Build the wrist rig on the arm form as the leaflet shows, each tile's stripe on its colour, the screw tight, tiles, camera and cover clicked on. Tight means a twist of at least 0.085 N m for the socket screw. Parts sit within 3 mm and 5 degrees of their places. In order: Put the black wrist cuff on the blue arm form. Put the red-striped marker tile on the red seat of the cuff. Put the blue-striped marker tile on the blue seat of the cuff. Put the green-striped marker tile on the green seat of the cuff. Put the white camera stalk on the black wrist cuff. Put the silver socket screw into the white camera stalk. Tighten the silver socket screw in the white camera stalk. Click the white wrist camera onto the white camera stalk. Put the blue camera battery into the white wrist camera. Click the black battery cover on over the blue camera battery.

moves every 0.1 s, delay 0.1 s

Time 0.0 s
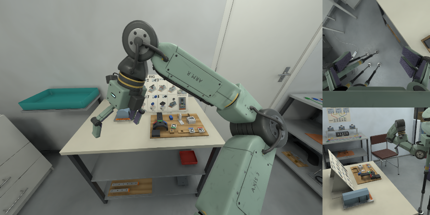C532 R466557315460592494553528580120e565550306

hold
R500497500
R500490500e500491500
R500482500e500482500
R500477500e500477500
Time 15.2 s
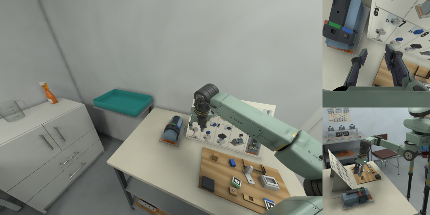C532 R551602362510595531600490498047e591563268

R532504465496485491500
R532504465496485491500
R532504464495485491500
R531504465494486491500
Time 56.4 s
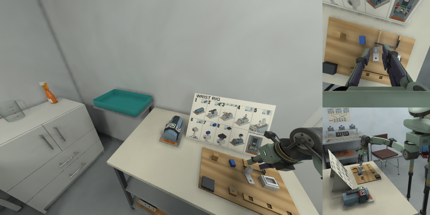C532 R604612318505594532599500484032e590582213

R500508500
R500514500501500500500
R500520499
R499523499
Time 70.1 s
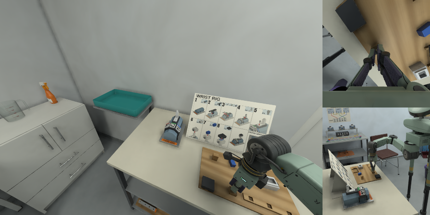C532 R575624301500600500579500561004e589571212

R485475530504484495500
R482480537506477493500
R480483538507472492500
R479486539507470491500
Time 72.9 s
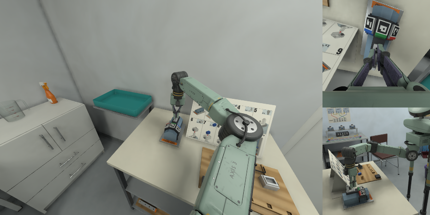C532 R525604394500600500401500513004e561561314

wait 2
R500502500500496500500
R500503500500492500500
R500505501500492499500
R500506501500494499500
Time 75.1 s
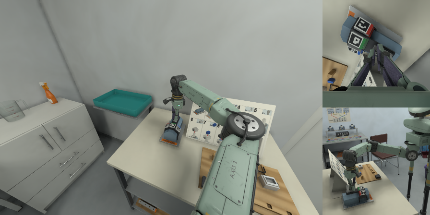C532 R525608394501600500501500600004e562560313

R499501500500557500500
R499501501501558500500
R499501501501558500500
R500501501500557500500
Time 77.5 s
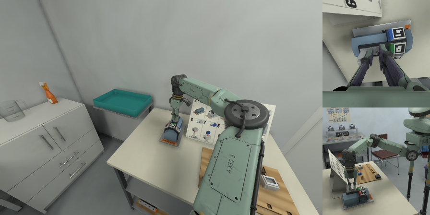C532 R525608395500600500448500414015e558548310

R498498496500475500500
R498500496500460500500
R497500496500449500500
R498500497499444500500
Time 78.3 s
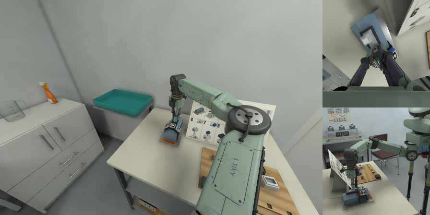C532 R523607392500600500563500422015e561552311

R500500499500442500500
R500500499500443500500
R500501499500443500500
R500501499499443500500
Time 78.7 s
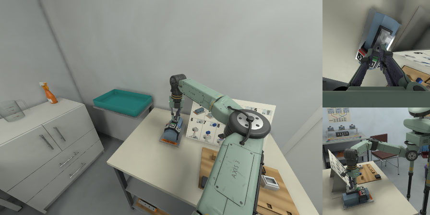C532 R523607392500600500600500500015e562556311

R501500500500442500500
R501500500500442500500
R501500499500442499500
R500500499500442500500
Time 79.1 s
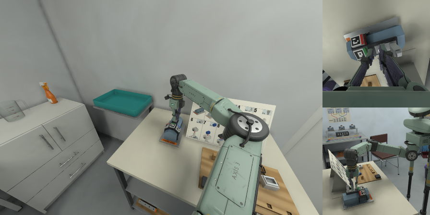C532 R524607392500600500555500583015e563559312

R501500500500442500500
R501500500500443500500
R501500500499442500500
R501500501499442499500
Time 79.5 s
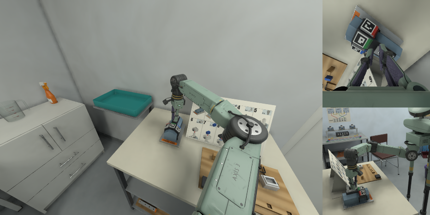C532 R524607392500600501482499598015e564562312

R501500501500442500500
R501500503500443500500
R502500505500446500500
R502501505500456500500
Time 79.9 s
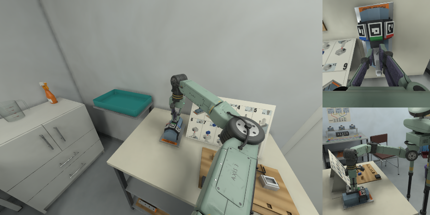C532 R524607392500600500412500548015e563564313

R501501505500469500500
R501503503500484500500
R500506501
hold
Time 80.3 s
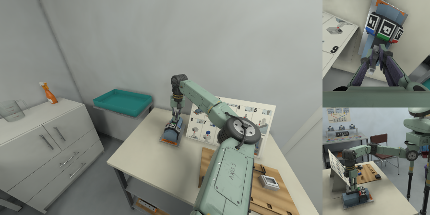C532 R525608394500600500400500502015e562565314

R500501501500501500485
hold
hold
hold
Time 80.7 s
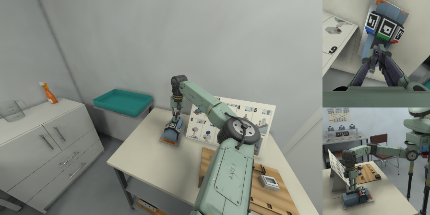C532 R525609394500600500400500502010e562566314

hold
hold
R501501500500502499500
R500501500500511499500
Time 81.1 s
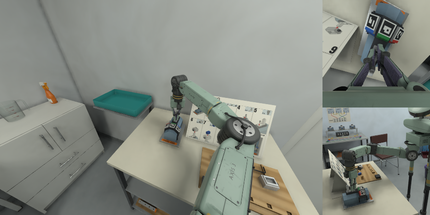C532 R525609394500600500400500502005e562566314

R500501500500524500500
R500501499501539500500
R500501499501552500500e502501499
R500501499500557500500
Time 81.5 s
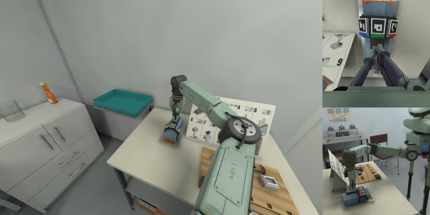C532 R525609394501600501411500546004e562565314

R499501499500558501500
R499501500500558500500
R499501500500558500500
R499501500501558500500
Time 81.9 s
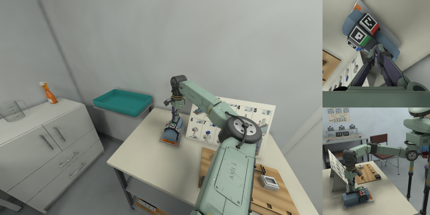C532 R525609394500600500468500595004e562564314

R499501500501558500500
R499501500500558500500
R499501501500558500500
R500501501500558500500
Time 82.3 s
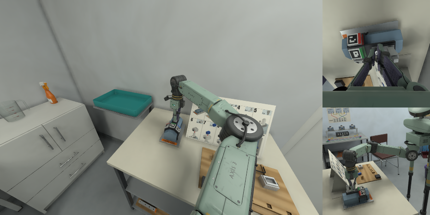C532 R524609394500600500561500579004e562562313

R500501501501558500500
R500501501501558500500
R500501501501559500500
R500501501500559500500
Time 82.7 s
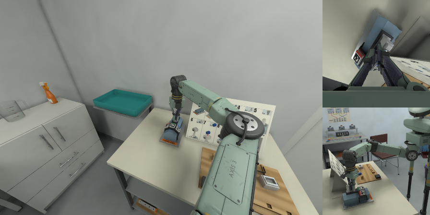C532 R524609394500600500600500502004e562559313

R500501501500557500500
R501501501500558500500
R501501501500558500500
R501501501501558500500
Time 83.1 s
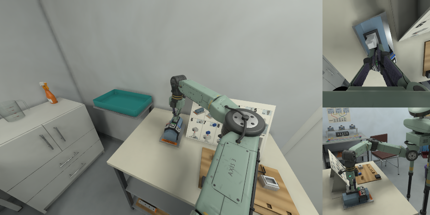C532 R524609395500600500565500424004e561556313

R501501501501557500500
R501501500500557500500
R501501500500556500500e498495499
R501501500500545500500
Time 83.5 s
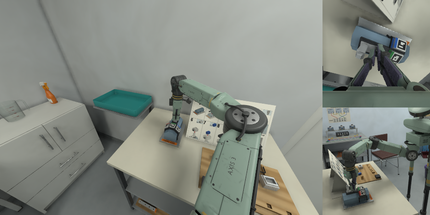C532 R525609395500600500485500401004e560553312

R501501500500530500500
R501501500500515500500
hold
hold
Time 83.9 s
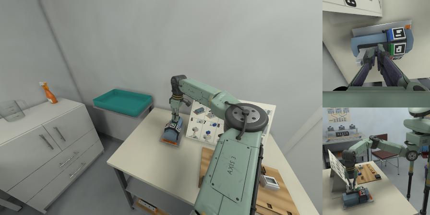C532 R525609395500600500448500414004e559551311

R500501500500500500510
R500501500500500500509
hold
R500501500
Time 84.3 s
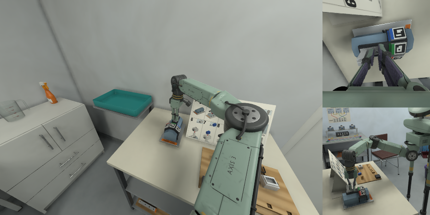C532 R525608395500600501448501415013e559551311

R500500500
R500496499
R499494499500498500500
R498496498500488500500
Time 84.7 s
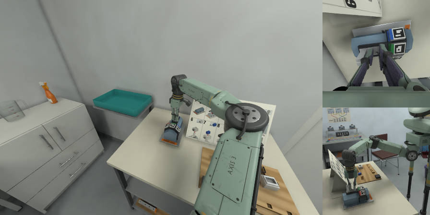C532 R525608395500600500448500414015e559551311

R498499497500475500500
R498500495500461500500
R497500495500449500500
R498500497500444499500
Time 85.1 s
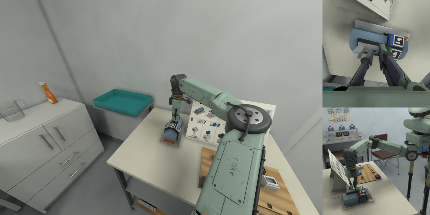C532 R524607393500600501482500402015e561551310

R499500499499442499500
R500500500499443500500
R499500500500442500500
R499501499500442500500
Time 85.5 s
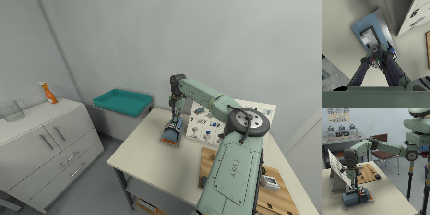C532 R523607392500600500572500431015e562555311

R499500499500443500500
R500500499500444500500
R500500499500443500500
R501500499499442500500
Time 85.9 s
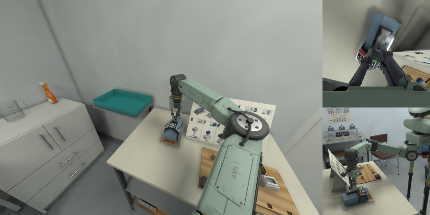C532 R523607392500600500599500510015e563558311

R501500499499441500500
R500501500500442500500
R501501500500442500500
R501500499500442500500
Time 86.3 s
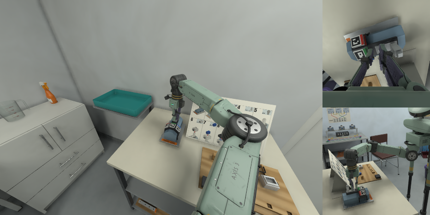C532 R523607392500600500555500584015e563561312

R501500500500443500500
R501500500500442500500
R501500500500442500500
R501500500500442500500
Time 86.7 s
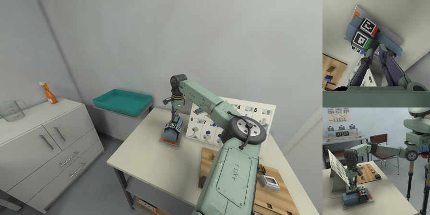C532 R524607392500600500471500596015e564563312

R501500501500442499500
R501500503500442499500e497496502
R502500505500444500500
R502500506500457500500
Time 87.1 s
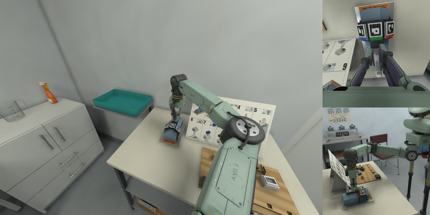C532 R525607393500600500407500538015e563564313

R501501505500471500500
R501504503500485500500
R501506501
hold
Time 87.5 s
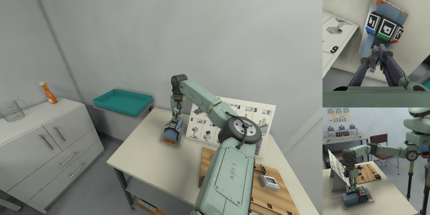C532 R525608394500600500400500502015e562565314

R500501500500500500485
hold
hold
hold
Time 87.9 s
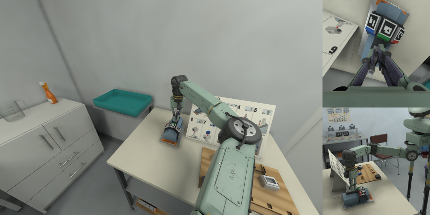C532 R525609394500600500400500501007e563565314

hold
hold
R500501500500502500500
R500501500500512500500
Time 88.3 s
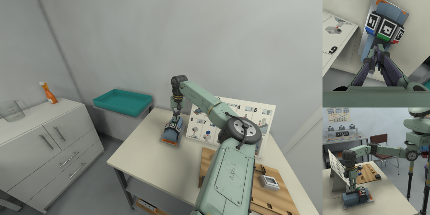C532 R525609394500600500400500502005e563565314

R500501500500524500500
R500501500500539500500
R500501500500551500500
R500501500500558500500
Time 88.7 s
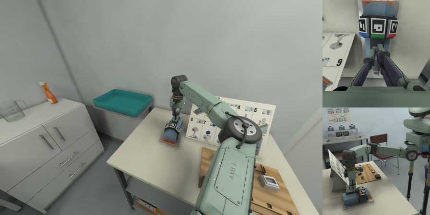C532 R525609394500600500411500546005e562565314

R499501500500558500500
R499501500501558500500
R499501500501558500500
R499501500500558500500
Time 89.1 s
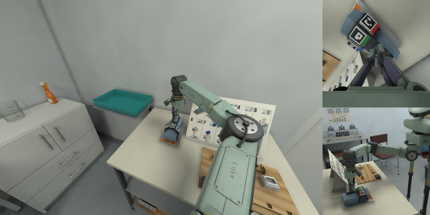C532 R525609394500600500468500595004e562562313

R499501500500559500500
R499501500500558500500
R499501501500557500500
R499501501500557500500e498490498
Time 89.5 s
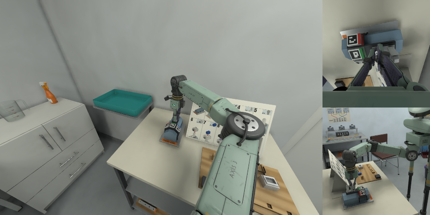C532 R524609394500600500554500584004e562560313

R500501501500557500500
R500501501500556500500
R500501501500558500500
R500501501501557499500
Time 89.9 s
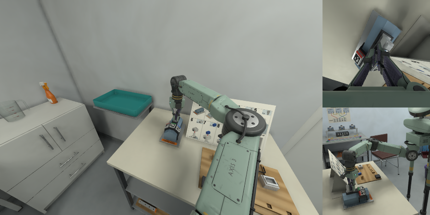C532 R524609395500600500600500502004e561556312

R501501501500557499500
R501501501500558500500
R501501501500559500500
R501501501500558500500
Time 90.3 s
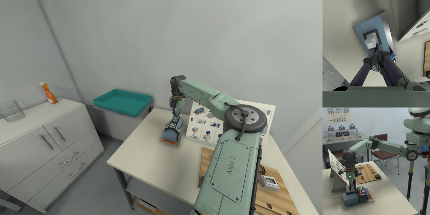C532 R524609395500600500566500425004e560552312

R501501501500558500500e500501500
R501501500500558500500
R502501500500555500500
R501501500500543500500
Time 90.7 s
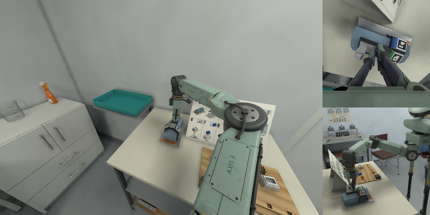C532 R525609395500600500485500401004e559551311

R501501500500530499500
R501501500500516499500
hold
hold
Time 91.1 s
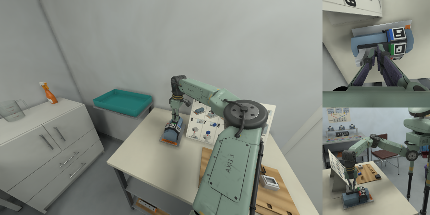C532 R525609395500600500448500414004e558548311

R501501500500500500510
R501501500500500500509
R500500500
hold
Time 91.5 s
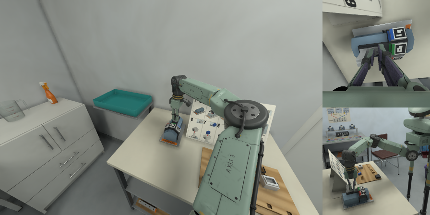C532 R525609395500600500448500415010e558548311

hold
R500498499
R500495499500497500500
R499496498500488500500
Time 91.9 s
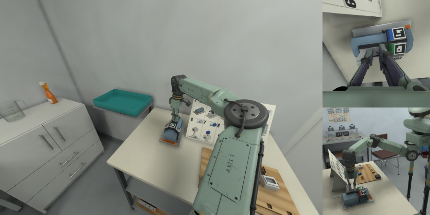C532 R525608395500600500449500414015e558548311

R498498496500476500500
R497500495500461500500
R497500496500449500500
R498500497500443500500
